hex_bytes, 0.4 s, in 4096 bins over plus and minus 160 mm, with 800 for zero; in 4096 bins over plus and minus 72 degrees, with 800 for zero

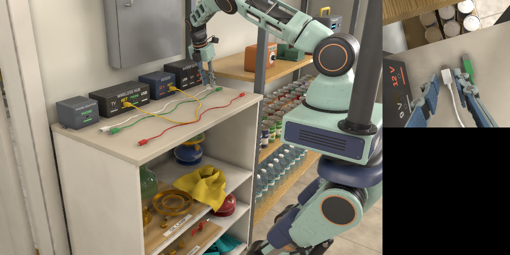R 78 427 1552, 22 94 27, 79 -1 -62, 29. Base. Camera 1315, 0 39 92, 100 0 0

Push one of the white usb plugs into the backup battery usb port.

7D480288A8027FC7FEFFF800800800
